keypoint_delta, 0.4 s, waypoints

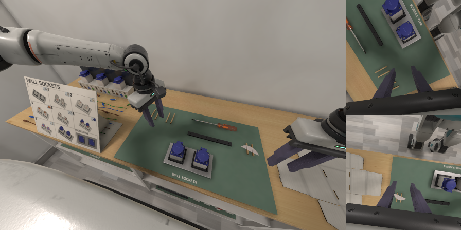R 329 356 126, -1 100 0, -95 0 31, 44. L -72 383 327, 9 99 5, -62 10 -78, 50. Base. Camera 545, 0 74 68, 100 0 0

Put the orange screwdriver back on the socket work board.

R500500500500500500500500500 L408474474474496495489508482 B500500500
